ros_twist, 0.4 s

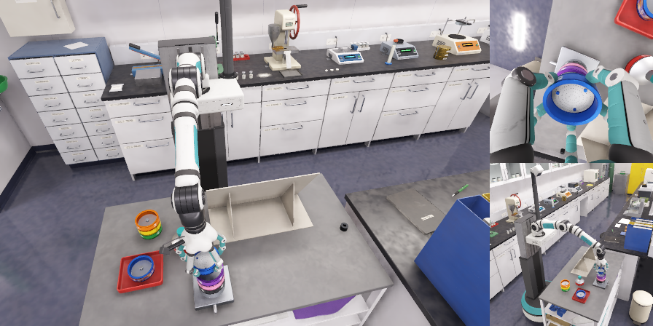R 807 -63 181, 8 5 -100, -82 57 -4, 83, tips 0 -47 146, 47 -14 146, 30 41 146, -29 41 146, -46 -14 146. Base. Camera 1287 -45 943, -75 17 -64, 23 97 -1

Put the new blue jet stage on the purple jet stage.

twist: {linear: {x: 0.011, y: 0.022, z: -0.066}, angular: {x: 0.00, y: 0.00, z: 0.00}}
gripper: {position: 0.067}
thumb: {thumb_x: 0.000, thumb_y: -0.002, thumb_z: 0.003}
index: {index_x: 0.003, index_y: 0.003, index_z: 0.002}
middle: {middle_x: 0.000, middle_y: 0.003, middle_z: 0.000}
ring: {ring_x: 0.003, ring_y: 0.003, ring_z: 0.000}
little: {little_x: 0.000, little_y: 0.000, little_z: 0.002}
cmd_vel: {linear: {x: 0.000, y: 0.000}, angular: {z: 0.000}}
